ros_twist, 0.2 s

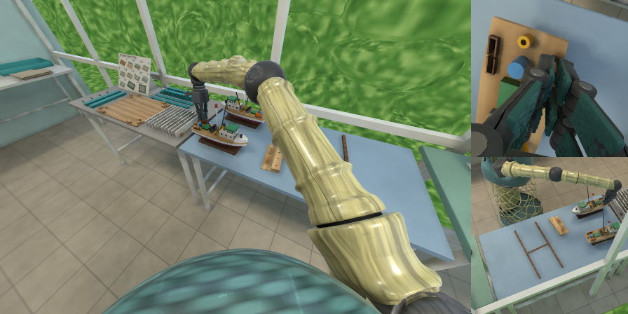R 963 41 928, -15 3 -99, 78 -61 -14, 4. Base. Camera 131 -14 1407, 70 -12 -71, -16 -99 0

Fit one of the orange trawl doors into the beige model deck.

twist: {linear: {x: 0.000, y: -0.001, z: -0.011}, angular: {x: -0.05, y: -0.03, z: 0.04}}
gripper: {position: 0.000}
cmd_vel: {linear: {x: 0.000, y: 0.000}, angular: {z: 0.00}}
